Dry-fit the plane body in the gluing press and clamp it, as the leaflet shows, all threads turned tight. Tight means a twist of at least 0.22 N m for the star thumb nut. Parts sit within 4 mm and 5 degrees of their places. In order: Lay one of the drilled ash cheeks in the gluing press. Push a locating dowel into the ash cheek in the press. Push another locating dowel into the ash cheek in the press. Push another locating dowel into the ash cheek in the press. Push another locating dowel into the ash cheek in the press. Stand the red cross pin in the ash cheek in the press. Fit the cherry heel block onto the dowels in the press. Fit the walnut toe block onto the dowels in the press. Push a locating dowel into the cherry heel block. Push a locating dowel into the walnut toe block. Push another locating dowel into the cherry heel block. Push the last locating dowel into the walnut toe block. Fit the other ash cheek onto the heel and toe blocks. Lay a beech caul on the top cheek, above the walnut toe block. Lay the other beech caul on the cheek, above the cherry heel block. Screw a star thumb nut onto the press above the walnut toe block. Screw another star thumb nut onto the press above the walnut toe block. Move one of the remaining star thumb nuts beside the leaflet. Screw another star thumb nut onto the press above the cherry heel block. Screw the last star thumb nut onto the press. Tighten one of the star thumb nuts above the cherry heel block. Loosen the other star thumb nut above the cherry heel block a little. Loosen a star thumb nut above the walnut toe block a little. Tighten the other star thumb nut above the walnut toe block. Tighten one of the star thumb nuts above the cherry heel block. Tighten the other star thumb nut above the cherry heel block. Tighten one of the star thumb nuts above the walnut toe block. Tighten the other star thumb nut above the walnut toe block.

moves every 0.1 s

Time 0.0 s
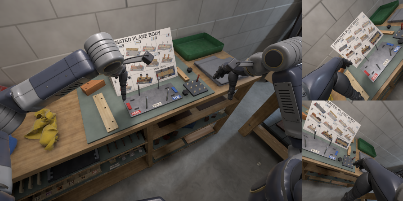C550 R569598353500600500484500599096t515488623i521606624m504606625r487607622l472604602e605599279 L472596350500600500516500401096t515512623i521394624m504394625r487393622l472396602e405569297 E491549

R499499499 L499499499
B502498502
B507492505
L500500499 B514483511
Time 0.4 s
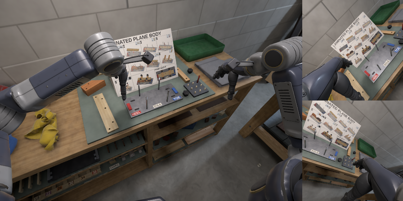C549 R569598353500600500484500599096t515488623i521606624m504606625r487607622l472604602e606599280 L472595351500600500516500401096t515512623i521394624m504394625r487393622l472396602e406569299 E491549

B521475516
B528467521
B534461525
B538457529
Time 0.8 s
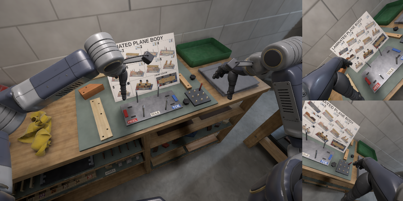C550 R569598354500600500484500599096t515488623i521606624m504606625r487607622l472604602e604599276 L471596351500600500516500401096t515512623i521394624m504394625r487393622l472396602e404569297 E491549

B541454531
B543452533
B544451534
B544451533
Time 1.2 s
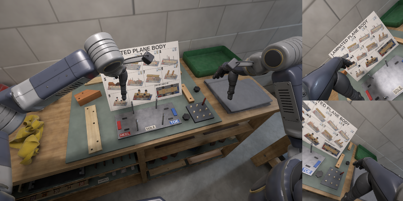C550 R569598353500600500484500599096t515488623i521606624m504606625r487607622l472604602e603599275 L471596350500600500516500401096t515512623i521394624m504394625r487393622l472396602e404569296 E491549

B542452531
R499499498 B539456529
B534460527
B529466523
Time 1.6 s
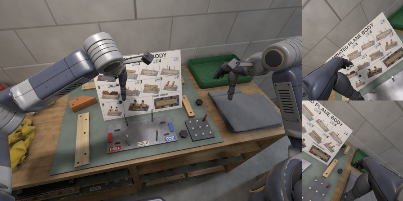C550 R568599352500600499484500599096t515488623i521606624m504606625r487607622l472604602e603599275 L471596350500600500516500401096t515512623i521394624m504394625r487393622l472396602e403569295 E491549

B523473518
B517480513
B510488508
hold
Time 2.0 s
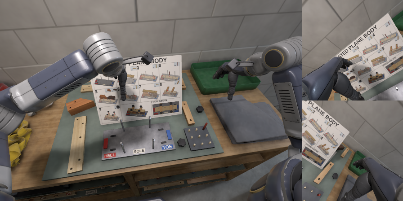C550 R568599352500600499484500599096t515488623i521606624m504606625r487607622l472604602e604599278 L471596349500600500516500401096t515512623i521394624m504394625r487393622l472396602e404569296 E491549

hold
hold
hold
hold
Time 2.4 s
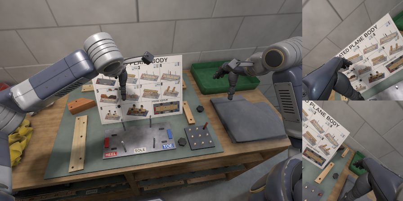C549 R569598353500600500484500599096t515488623i521606624m504606625r487607622l472604602e606599280 L472595350500600500516500401096t515512623i521394624m504394625r487393622l472396602e406569298 E491549

hold
E509497
E526490
R498498497 E538486
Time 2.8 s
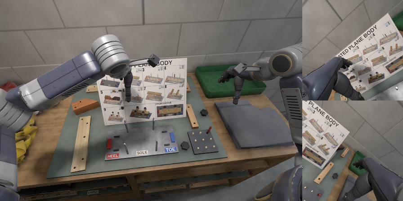C548 R576599348500600500490500600096t515488623i521606624m504606625r487607622l472604602e608599272 L479596351500600500510500400096t515512623i521394624m504394625r487393622l472396602e409570302 E494548

L498499498 E534487
hold
hold
hold
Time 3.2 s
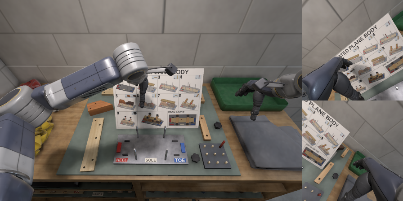C546 R587599340500600500500500600096t515488623i521606624m504606625r487607622l472604602e611600261 L490597352500600500500500400096t515512623i521394624m504394625r487393622l472396602e417570310 E500546

hold
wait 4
Li501500500r500513502l500503502
Li502500500m501500500r500540494l502524507
Li502500500m502500500r502560468l506556494
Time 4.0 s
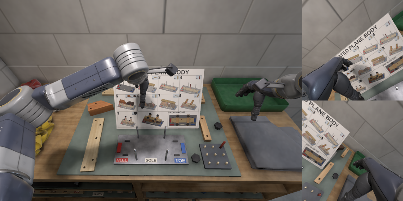C546 R587599340500600500500500600096t515488623i521606624m504606625r487607622l472604602e611600261 L490597352500600500500500400096t515512623i522395624m504394625r487412622l472404606e417570310 E500546

Lr503549450l507559465
Lr503522455l504535454
Ll501507469
Ll500499487
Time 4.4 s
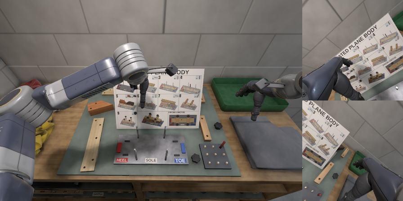C546 R587599340500600500500500600096t515488623i521606624m504606625r487607622l472604602e611600261 L490597352500600500500500400096t515512623i523394624m506394625r490460569l478462565e417570310 E500546

Lt500499501i500503501m500502500r500500497l501499495
L494504497500504500500t500490501i500513501m500510500
L487510495500509500500t500488501i500514501m500512500
L477518492500515500500t500493501i501504500m500511500
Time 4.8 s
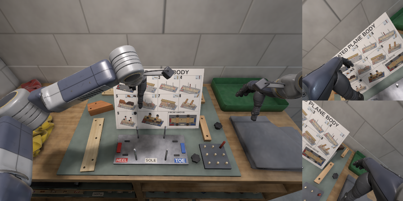C546 R587599340500600500500500600096t515488623i521606624m504606625r487607622l472604602e611600261 L488599351500600500494500400084t515503624i523407626m506403625r490460566l479461560e413573308 E500546

L469525489500521499500t500494500i501502500m500505500
L464530488500524499500t500491501i500504500m500503500l500500499e454528459
L462532487500526500500t500499500i500499500e457526453
L462532486500527500500t500501500i500500499e464526450
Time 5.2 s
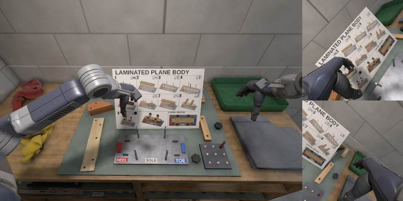C546 R587599340500600500500500600096t515488623i521606624m504606625r487607622l472604602e612600261 L474611347500600500460500408072t515496625i524409626m506408625r490460566l479461559e395584291 E500546

L462532487500528500500e470524449
L462533487500528500500i500501500e479520453
L461533488500528500500e485517458
L461533488501528500500e491514466
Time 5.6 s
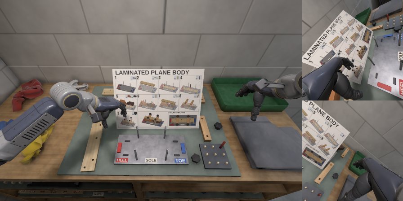C546 R587600340500600500500500600096t515488623i521606624m504606625r487607622l472604602e611600261 L459624342500600499430500429074t515498625i524408625m506409625r490460566l479461559e385594271 E500546

L462533487501528500500
L463532487500527500500
L463531488500527501500
L467528489500525501500
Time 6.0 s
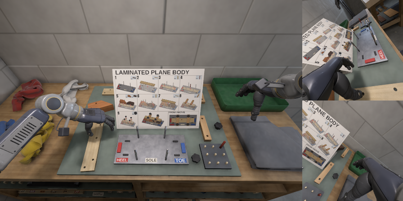C546 R587599340500600500500500600096t515488623i521606624m504606625r487607622l472604602e612600261 L441640336501600500406500467074t515498625i524408626m506409625r490460566l479461559e384598261 E500546

L472524490500521500500
L479518492501516500500
L485512495501511501500
L492507497500506501500
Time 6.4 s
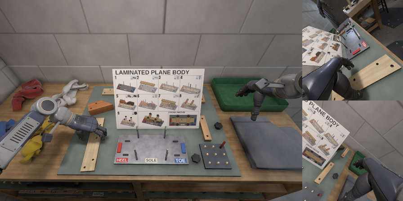C546 R587599340500600500500500600096t515488623i521606624m504606625r487607622l472604602e612600261 L431649333501600501400501491074t515498625i524408626m506409625r490460566l479461559e384600261 E500546

L497502498
hold
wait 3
L500499499
L500499498
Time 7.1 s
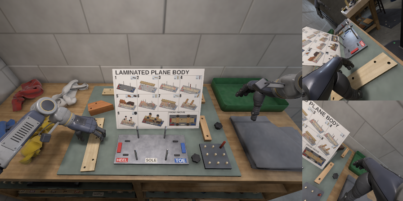C546 R587599340500600500500500600096t515488623i521606624m504606625r487607622l472604602e612600261 L430649333500600500400500493074t515498625i524408626m506409625r490460566l479461559e384599261 E500546

hold
hold
hold
L500505500t500496500i500504500m500505500e500498503
L501511501
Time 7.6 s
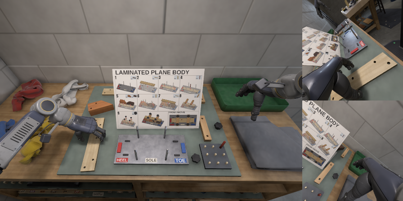C546 R587599340500600500500500600096t515488623i521606624m504606625r487607622l472604602e611600261 L430650333500600500400500493072t515497625i524409626m506410625r490460566l479461559e384599261 E500546

L501512501t500496500i500504500m500505500
L500510500t500496500i500504500m500505500
L500505499t500496500i500505500m501505500
Lt500496500i500505500m501505500
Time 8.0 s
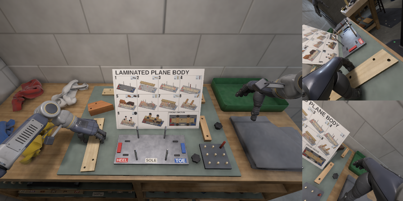C546 R587600340500600500500500600096t515488623i521606624m504606625r487607622l472604602e611600261 L431655333500600500400500493061t515492625i524415626m506417625r490460566l479461559e385601261 E500546

Lt500496500i500505500m500505500
Lt500496500i500505500m500505500
Lt500496500i500505500m500499500
Lt500501500i500505500m500499500
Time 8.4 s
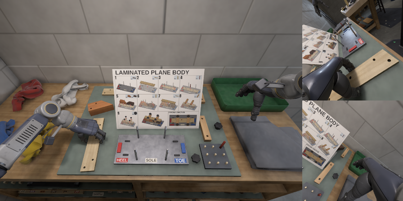C546 R587599340500600500500500600096t515488623i521606624m504606625r487607622l472604602e611600261 L431655333500600500400500493054t515489625i524421626m506420626r490460566l479461559e385601261 E500546

Lt500494499i500503499m500504499
Lt501482498i499507499m500510498r500499498l500500498
Lt502471495i499512498m499514497r500500497
Lt502471494i499514498m499514496r500500497l501500497
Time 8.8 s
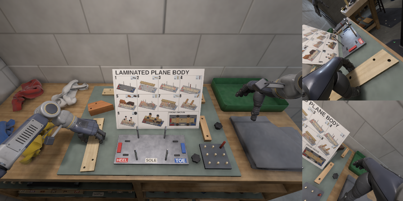C546 R587599340500600500500500600096t515488623i521606624m504606625r487607622l472604602e612600261 L431655333500600500400500493050t515487624i524422625m506422625r490460564l479461557e385601261 E500546

L500498499t502470494i499516498m499516496r500500497
L500495499r500500497l501499498
L500491499i498516497r500500497l500500498
L500489499m500515496r500500497l500500498
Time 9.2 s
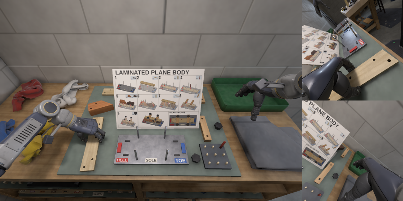C546 R587599340500600500500500600096t515488623i521606624m504606625r487607622l472604602e612600261 L431653333500600500400500493050t516488625i523423625m506423625r491460560l479460555e385600261 E500546

L500491499
Li499515497r500499498l500499498
hold
hold
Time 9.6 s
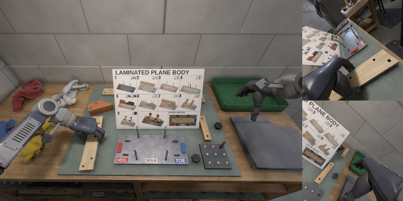C546 R587599340500600500500500600096t515488623i521606624m504606625r487607622l472604602e612600261 L431651333500600500400500493050t516488625i524423625m506423625r491459558l479459552e384600261 E500546

L500490499r499499499l500499499
L500478499
L500465499e492484505
L501457499t501469493r500499499l500499499e490479506
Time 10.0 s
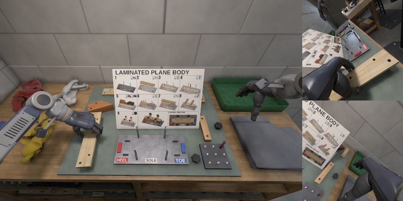C546 R587599340500600500500500600096t515488623i521606624m504606625r487607622l472604602e612600261 L431640333500600500400500493050t515488625i524423625m506423625r490459557l478458552e383596262 E500546

L504456498500498500500
L509459497500495500500
L514467496500491500500
L520476496500488500500
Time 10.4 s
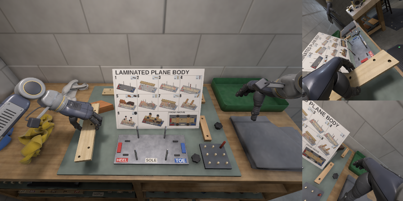C546 R587599340500600500500500600096t515488623i521606624m504606625r487607622l472604602e612600261 L435624332500600500401500483050t515488624i524423625m506422625r490458556l478458551e380590263 E500546

L526484495500484500500e497496497
L531491494500480500500e498497497
L534496493500478500500e499500498
L537497492500476500500e501500503
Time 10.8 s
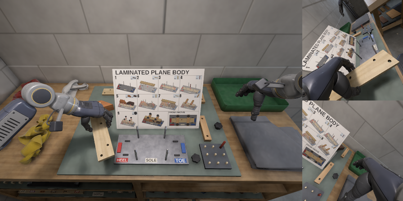C546 R587599340500600500500500600096t515488623i521606624m504606625r487607622l472604602e612600261 L449621330499600500411499455050t515488624i524423625m506422625r490458556l478458551e379589262 E500546

L538498492500476500500e503500510
L538499493500476499500e506499517
L538499494500476499500
L538499494500475499500
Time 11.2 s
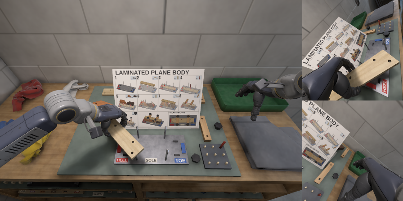C546 R587600340500600500500500600096t515488623i521606624m504606625r487607622l472604602e611600261 L466621328499600500433499426050t515488624i524423625m506422625r490458556l478458551e381588269 E500546

L538499494500475500500
L538499495500475500500
L538500495501476499500t503470494r500499499
L538500496501476499500e547504547
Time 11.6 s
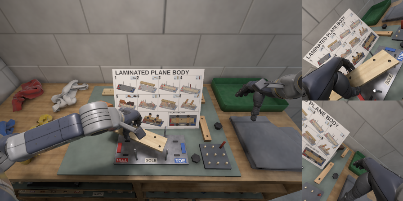C546 R587600340500600500500500600096t515488623i521606624m504606625r487607622l472604602e611600261 L482621326500600500463500407050t515488624i524423625m506423625r490457556l478458551e395591288 E500546

L535503496500477500500e550502543
L531507496500480500500e549504533
L526514496500483500500e541508521
L520521497500487500500
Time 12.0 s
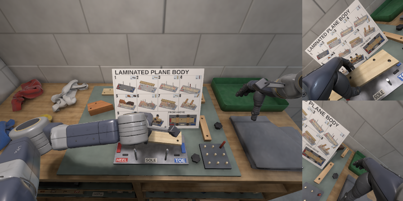C546 R587599340500600500500500600096t515488623i521606624m504606625r487607622l472604602e611600261 L495625325499600500491500400050t515488624i524423625m506423625r490457555l478458551e415593302 E500546

L512530498501491500500
L506537498501495499500
L502538498500498499500e499514491
L500534499e497510492
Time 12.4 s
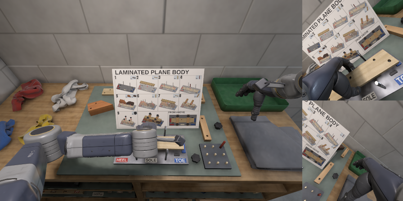C546 R587599340500600500500500600096t515488623i521606624m504606625r487607622l472604602e611600261 L498641324500600500498500400050t515488624i524423625m506423625r490457555l478458551e420599301 E500546

L499525499e497508493
L499516499e498505495
L499508499
hold
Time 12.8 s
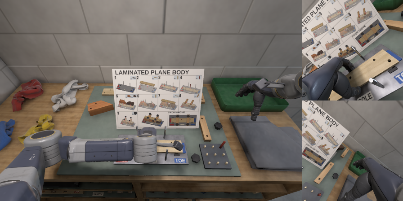C546 R587599340500600500500500600096t515488623i521606624m504606625r487607622l472604602e611600261 L498648324500600500498500400050t515488624i524423625m506423625r490457555l478458551e419602298 E500546

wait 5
L498499499
hold
hold
hold
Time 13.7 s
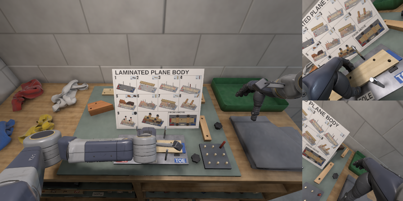C546 R587599340500600500500500600096t515488623i521606624m504606625r487607622l472604602e611600261 L498648324500600500498500400050t515488624i524423625m506423625r490457555l478458551e418602298 E500546

L500502499500499500500
L500505499501499501500
L499507499
L499507499
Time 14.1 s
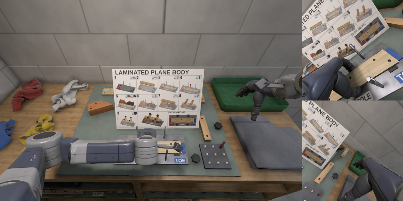C546 R587599340500600500500500600096t515488623i521606624m504606625r487607622l472604602e611600261 L498651324499600501499501400050t515488624i524423625m506423625r490457555l478458551e419603298 E500546

L499504499
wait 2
Rm500499500
Ri498500500m500485500r500492501l500499501
Ri496500500m500453485r500462496l502480507
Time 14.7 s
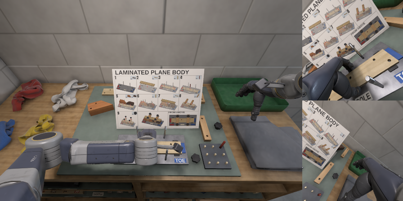C546 R587599340500600500500500600096t515488623i521606624m504602625r487605622l472604602e611600261 L498651324499600501499501400050t515488624i524423625m506423625r490457555l478458551e419603298 E500546

Ri495500500m501446465r502438471l505448498
Rm502461454r503449450l507439471
Ri498500500m502484466r503476452l505461452
Rl502488465
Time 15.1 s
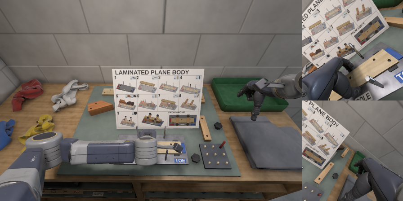C546 R587599340500600500500500600072t515488623i516604624m506545579r490540575l479538577e611600261 L498651324499600501499501400050t515488624i524423625m506423625r490457555l478458551e419603298 E500546

Rr500500492l500501484
Rl501500497
R498501498500501500500t500508501i500492501m500500499r500500499l500501497 Lt501484498i499507499m500508498
R495506496500502500500t500512501i500489501 Lt500499500i500501500m500501500
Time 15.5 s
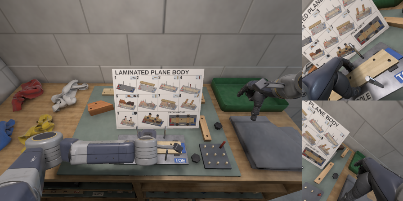C546 R587600340500600500500500600068t515490624i515603625m506544575r490540567l479538561e611600261 L498651324499600501499501400050t515488624i524422625m506422625r490457555l478458551e419603298 E500546

R493509494500503500500t500513500i500487500 Lt500502500i500499500m500499500
R492511493500504500500t500511497i500486491 Lt500502500i500497500m500497500
R492514491500505500500t500511491i500486484 Lt500503500i500496500m500496500
R489518490500506499500t501512484i501489485 Lt500506500i500492500m500493500r500501502l500501501
